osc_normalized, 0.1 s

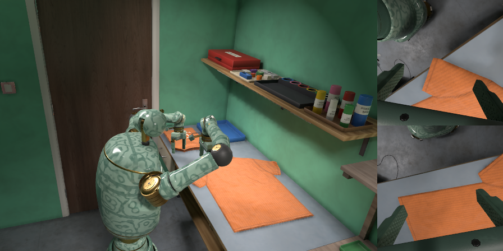R 412 -14 317, 0 0 -100, 0 100 0, 110. L 390 364 174, -4 -24 -97, 80 58 -17, 110. Base. Camera -153 -1194 1107, 33 85 -42, 94 -34 5

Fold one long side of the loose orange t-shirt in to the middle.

[0.000, 0.000, 0.000, 0.000, 0.000, 0.000, -1.00, 0.078, -0.094, -0.031, 0.048, -0.032, -0.175, -1.00, 0.000, 0.000, 0.000]
